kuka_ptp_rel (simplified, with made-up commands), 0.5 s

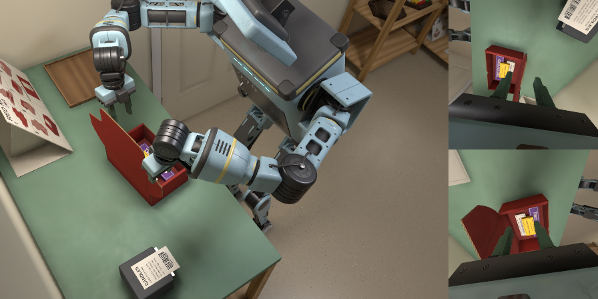R joints 110 42 -72 98 -85 95 -38, 519 -187 1005, -1 20 -98, -100 -7 -1, 44. L joints 127 26 -85 78 -75 92 -30, 571 103 1080, 2 -20 -98, 100 10 0, 44. Torso joints 416. Base. Camera 934 649 2128, -43 -39 -81, -77 62 11

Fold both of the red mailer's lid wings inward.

R: PTP_REL {A1 4.40, A2 -0.37, A3 3.28, A4 -14.71, A5 3.62, A6 5.61, A7 -12.10}
L: PTP_REL {A1 -0.01, A2 0.06, A3 0.01, A4 0.02, A5 0.01, A6 -0.01, A7 -0.03}
